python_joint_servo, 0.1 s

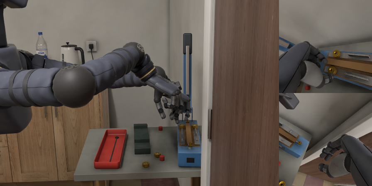R joints 98 42 -88 104 -118 86 -105, 591 -178 202, 0 0 -100, 97 -23 0, 11, tips 15 34 125, 23 59 125, 7 60 126, -10 40 66, -21 39 60. L joints 73 9 -67 66 27 -90 74, 702 66 100, 5 3 -100, -90 -44 -6, 16, tips 16 -25 125, 15 -69 126, 6 -43 74, -10 -40 66, -21 -39 60. Torso joints 677. Base. Camera 374 -1163 525, 13 96 -24, 99 -14 -2
right.servo_j([1.717, 0.737, -1.543, 1.816, -2.060, 1.501, -1.826])
right.gripper.move(0.011)
right.move_thumb(0.015, 0.034, 0.125)
right.move_index(0.023, 0.059, 0.125)
right.move_middle(0.007, 0.060, 0.126)
right.move_ring(-0.010, 0.040, 0.066)
right.move_little(-0.021, 0.039, 0.060)
left.servo_j([1.280, 0.149, -1.177, 1.145, 0.473, -1.578, 1.287])
left.gripper.move(0.016)
left.move_thumb(0.016, -0.025, 0.125)
left.move_index(0.015, -0.069, 0.126)
left.move_middle(0.006, -0.043, 0.074)
left.move_ring(-0.010, -0.040, 0.066)
left.move_little(-0.021, -0.039, 0.060)
torso.move(0.677)
base.move(0.000, 0.000, 0.000)

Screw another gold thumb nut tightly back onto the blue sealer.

right.move_index(0.024, 0.059, 0.125)
right.move_middle(0.007, 0.061, 0.126)
right.move_ring(-0.010, 0.041, 0.066)
left.servo_j([1.259, 0.149, -1.183, 1.140, 0.459, -1.558, 1.296])
left.move_thumb(0.015, -0.025, 0.125)
left.move_middle(0.006, -0.043, 0.075)
